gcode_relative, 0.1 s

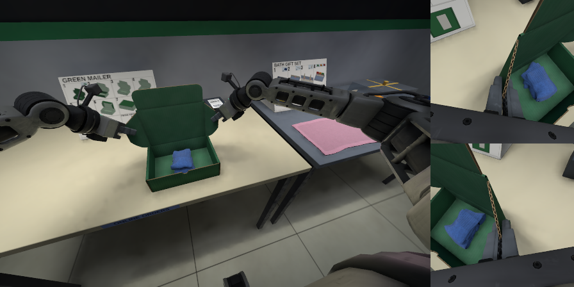R 577 -159 985, 53 44 -72, 66 -75 3, 3. L 578 140 986, 52 -45 -73, -67 -74 -3, 4. Base. Camera 120 -24 1279, 72 -21 -66, -28 -96 0

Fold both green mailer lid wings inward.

T1 G91 G1 X-4.1 Y4.1 Z-0.9 A0.4 B-0.8 C-5.3 S1.2
T2 G91 G1 X-4.1 Y-4.0 Z-0.6 A-0.3 B-0.7 C5.3 S3.9
